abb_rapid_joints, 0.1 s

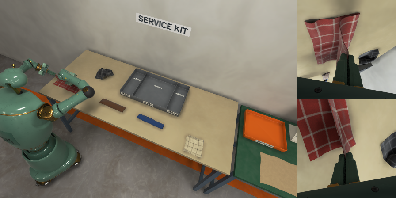R joints 132 44 -98 125 -128 97 -38, 536 -151 100, 47 4 -88, 88 0 47, 2. L joints 72 41 -35 123 106 -96 -7, 544 103 98, 37 -64 -68, 88 0 48, 2. Torso joints 156. Base. Camera -287 -1095 1287, 60 17 -78, 35 -93 7
T_ROB_R: MoveAbsJ [131.8,43.8,-97.9,124.8,-128.2,96.8,-37.9], vmax, fine, tool0;
T_ROB_R: g_MoveTo 1.9;
T_ROB_L: MoveAbsJ [72.3,41.1,-35.2,122.7,105.7,-96.2,-7.3], vmax, fine, tool0;
T_ROB_L: g_MoveTo 1.9;
Set_torso [156.2];
Set_base [0.0,0.0,0.0];

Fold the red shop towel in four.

T_ROB_R: MoveAbsJ [130.7,45.2,-99.3,131.2,-133.7,96.6,-32.3], vmax, fine, tool0;
T_ROB_R: g_MoveTo 0.0;
T_ROB_L: MoveAbsJ [67.5,42.4,-34.3,128.2,100.4,-94.0,-7.7], vmax, fine, tool0;
T_ROB_L: g_MoveTo 0.1;
